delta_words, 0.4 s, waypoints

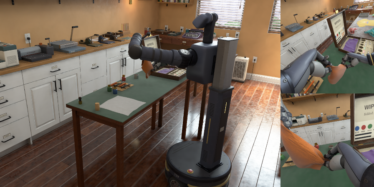R 116 605 2106, -65 68 -33, -55 -13 82, 0, tips 15 36 125, 25 48 125, 6 49 126, -10 43 56, -22 42 51. L 38 467 2041, 41 89 18, 37 1 -93, 0, tips 16 -37 125, 24 -48 125, 6 -47 125, -10 -43 56, -22 -42 51. Base. Camera 1510, 1 37 93, 100 -3 0

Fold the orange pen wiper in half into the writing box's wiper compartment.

R right 17 up 12 away 27 tipaway 5 ccw 5 tipright 8t504534485i493485494m499484491r499500500l500500501 L right 6 down 17 near 4 tipnear 1 ccw 7 tipleft 4t503469486i495514493m498515491r500500500l501501500 B500500500
